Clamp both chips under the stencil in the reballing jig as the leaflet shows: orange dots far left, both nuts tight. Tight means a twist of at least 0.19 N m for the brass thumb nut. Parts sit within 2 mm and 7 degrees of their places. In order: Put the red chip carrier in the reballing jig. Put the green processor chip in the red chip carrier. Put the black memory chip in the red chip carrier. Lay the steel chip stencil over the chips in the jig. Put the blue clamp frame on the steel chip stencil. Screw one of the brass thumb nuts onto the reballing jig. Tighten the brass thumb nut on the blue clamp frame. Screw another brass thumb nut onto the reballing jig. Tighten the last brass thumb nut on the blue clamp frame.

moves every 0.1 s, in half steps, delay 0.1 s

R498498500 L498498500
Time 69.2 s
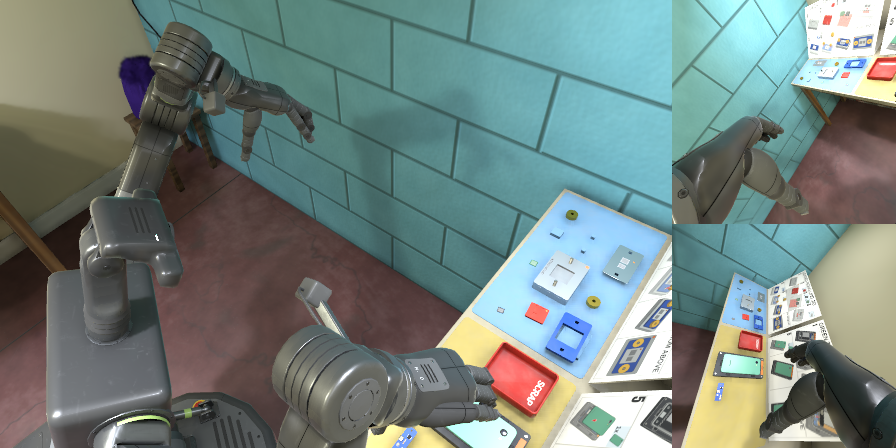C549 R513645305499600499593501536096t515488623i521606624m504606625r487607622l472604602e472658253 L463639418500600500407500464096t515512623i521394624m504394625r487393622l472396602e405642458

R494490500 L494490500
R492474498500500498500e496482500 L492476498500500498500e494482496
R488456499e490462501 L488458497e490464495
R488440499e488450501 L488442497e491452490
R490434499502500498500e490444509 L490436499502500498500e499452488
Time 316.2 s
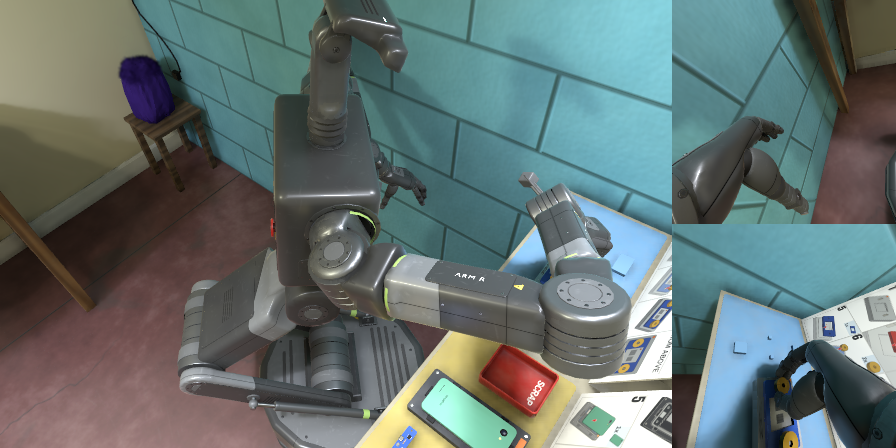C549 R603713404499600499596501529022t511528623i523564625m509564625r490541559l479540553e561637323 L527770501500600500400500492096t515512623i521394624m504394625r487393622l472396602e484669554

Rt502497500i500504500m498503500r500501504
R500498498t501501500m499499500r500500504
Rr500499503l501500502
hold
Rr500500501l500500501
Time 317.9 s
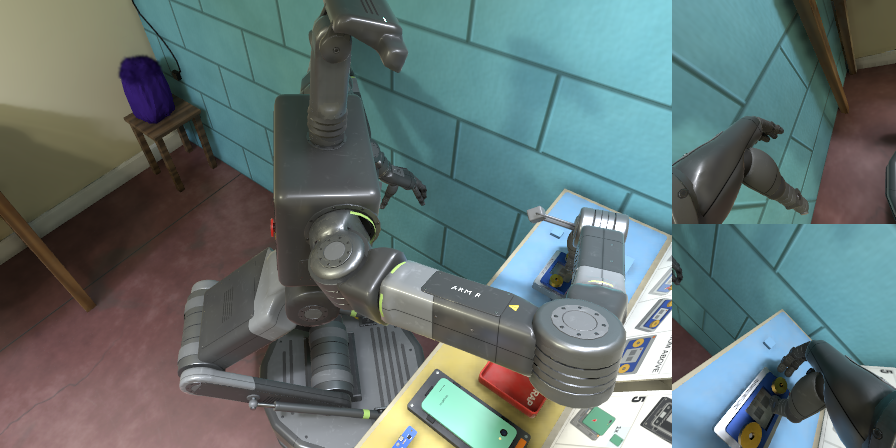C549 R603713403500600498545501589037t515521624i523572625m507573625r490540566l478539559e557642315 L527770501500600500400500492096t515512623i521394624m504394625r487393622l472396602e484669554

R498498496502452500500t500504500i500496500m500496500
R496498498502472500500m500496500
R496498498500488500500t500504500i500496500m500496500
Rt500503500i500496500m500496500
Rt500503500i500496500m500496500
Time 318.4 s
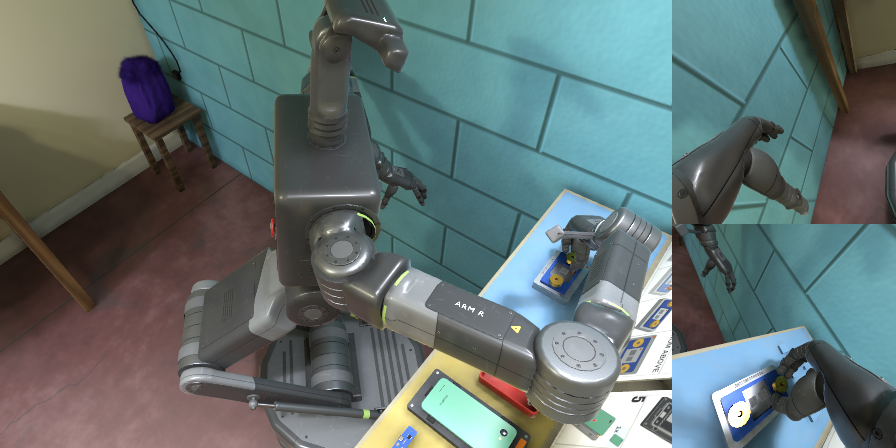C549 R602713402500600499513501599029t515525624i523568625m507568625r490540566l478539559e559652315 L527770501500600500400500492096t515512623i521394624m504394625r487393622l472396602e484669554

R500500500500502500500t500503500i500496500m500496500
R500500500500514500500t500504500i500496500m500496500
R498498498500530500500i500496500m500495500
R498498498500546500500t500499500i500496500m500495500
R498498498500558500500t500503499i500499499m500498499e490458493
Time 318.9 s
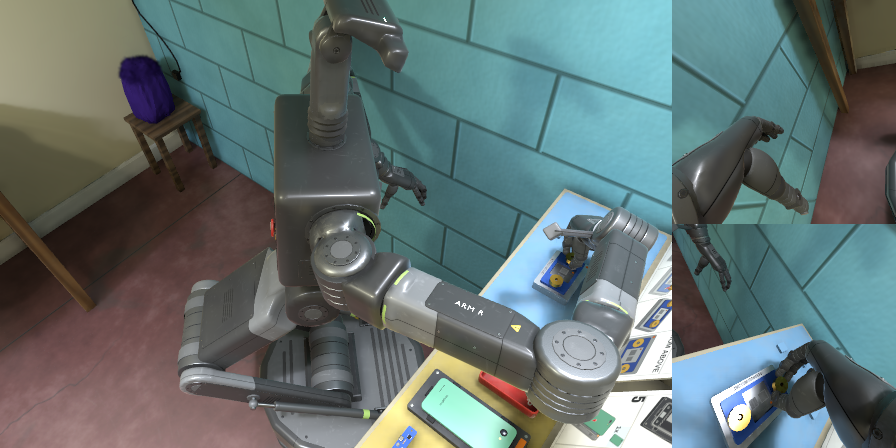C549 R602713402500600499518501598020t515528624i523563625m507563625r490540566l478539559e558651314 L527770501500600500400500492096t515512623i521394624m504394625r487393622l472396602e484669554

R498498498500566498500t502515496i499494498m499493497r500500498l501501499
R498498498500568498500t503527491i498488496m499488494r500500497l501501497
R498498500500568500500t503529489i498486495m499485493
R500498500500568500500r500500497l500500497
R500498500500568500500t506528489m499483492r500500497
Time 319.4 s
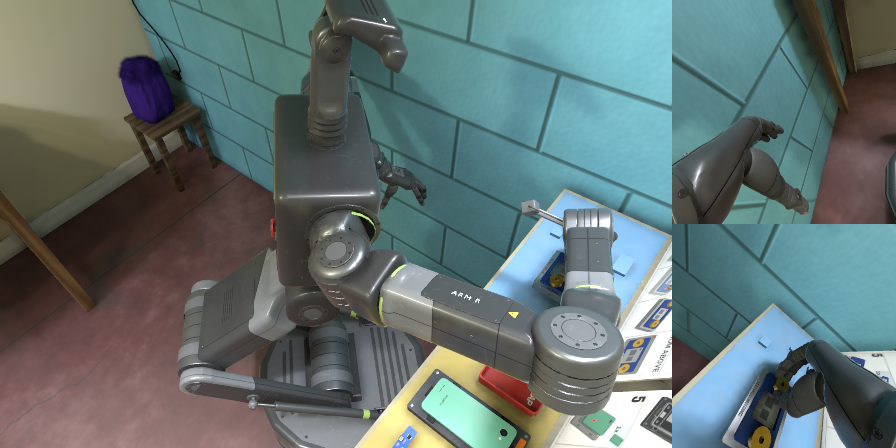C549 R602713403500600498567501574016t513531624i524560625m506563625r490540563l479540557e557642315 L527770501500600500400500492096t515512623i521394624m504394625r487393622l472396602e484669554

R500498500502568500500l500500498
R502498502502558500500t506526489i497489496m499487494r500500497l500501498e518494529
R502498500500544500500l501501498
R502498500500526500500i498491497m500485494r500501497l500501498
R502498498500512500500t511527489l500501498
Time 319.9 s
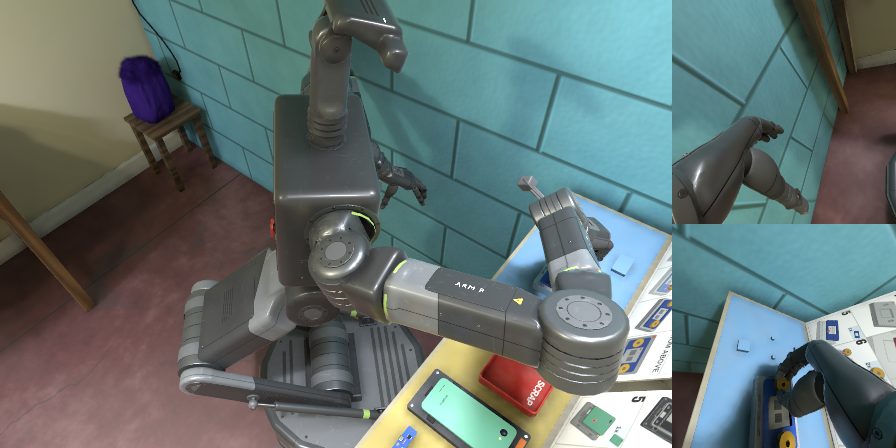C549 R603713404499600499594501534010t508533623i524556624m505561625r490540559l479540553e561641320 L527770501500600500400500492096t515512623i521394624m504394625r487393622l472396602e484668554

hold
Rt510527489i497490496m498484493r499501499l500501499
hold
Rt505516495i498494498m499491496
Rt501502500i501499500m501498500r501499500l500499500
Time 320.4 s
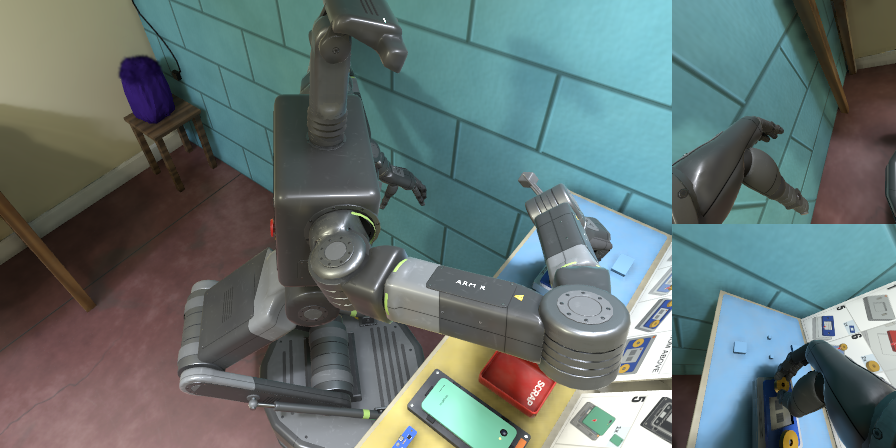C549 R603713404499600499596501529010t507534623i523556624m506561626r490542557l478542551e561641321 L527770501500600500400500492096t515512623i521394624m504394625r487393622l472396602e484669554

Rt501500500i501500500m501500500
Rt502500499i500501499m501501499
Rt501499499i500503499m501502499
Rt501498500i500505500m501504500r500500501l500500501
Rt504492501i501512501m500508500r499500503l500500503
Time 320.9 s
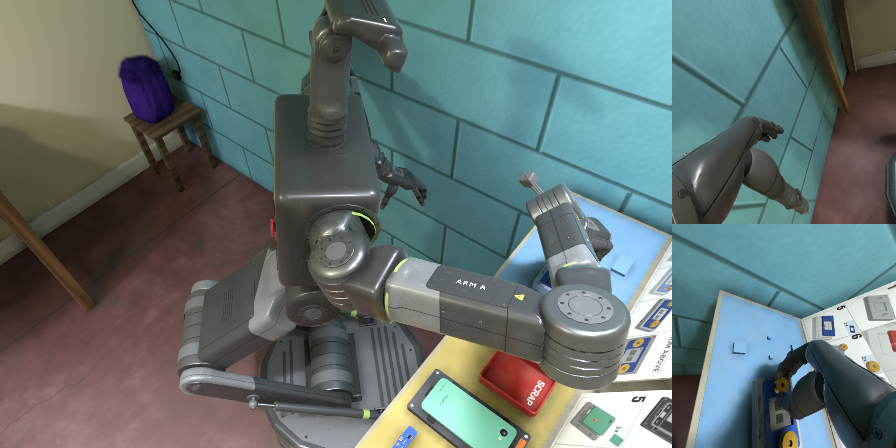C549 R603713404499600499596501529015t507530623i524558623m507563625r491541557l478541551e561641321 L527770501500600500400500492096t515512623i521394624m504394625r487393622l472396602e484669554

Rt507488501i500516501m499509500r499499503l500499503
Rt506492501i499511501r500499506l500499505
Rt503497501i499504501r500501504l500500502
Rr500501504l500500502
Rt501501500r500500502l500500502
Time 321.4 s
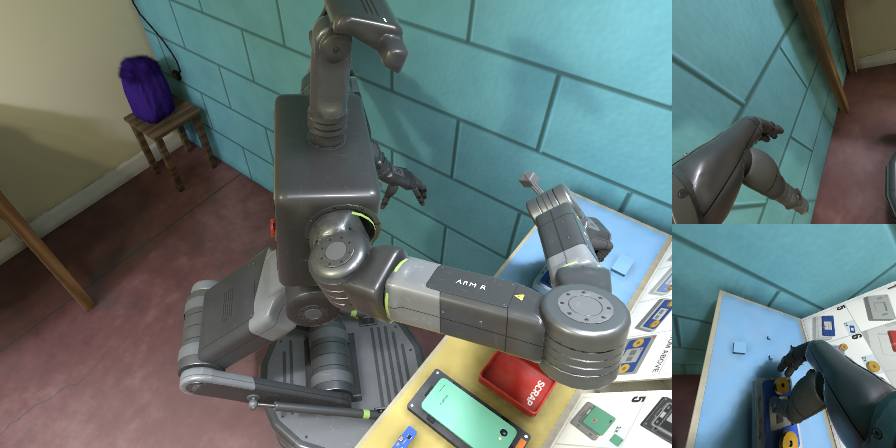C549 R603713404499600499596501529038t514520624i524573625m507573625r490541563l478540556e561641321 L527770501500600500400500492096t515512623i521394624m504394625r487393622l472396602e484669554

Rr500499503l501499503
hold
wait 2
R498498496500480500500
R500500496500458500500
R500500494500438500500e480494471
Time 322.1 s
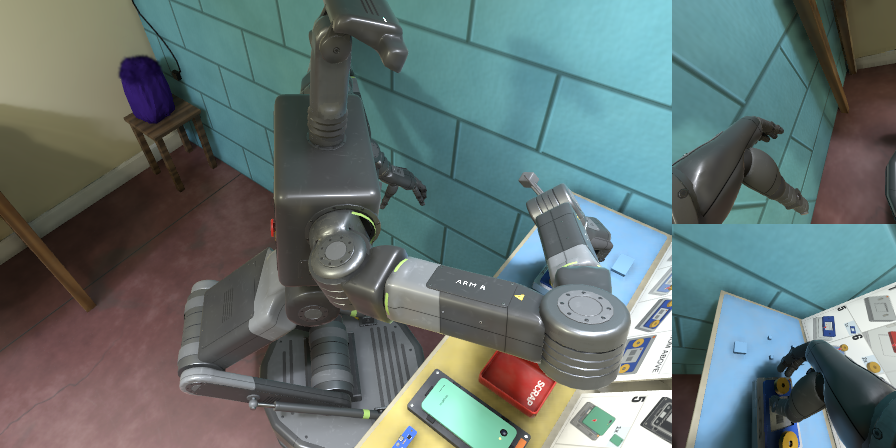C549 R603713404499600499595501532036t515521624i524572625m507573625r490540566l479539559e561641321 L527771501500600500400500492096t515512623i521394624m504394625r487393622l472396602e484669554

R500500494500428500500
R498496494500424500500e483486479
R500496496502426500500
R500496498502428500500
R500498500502430500500e503560488
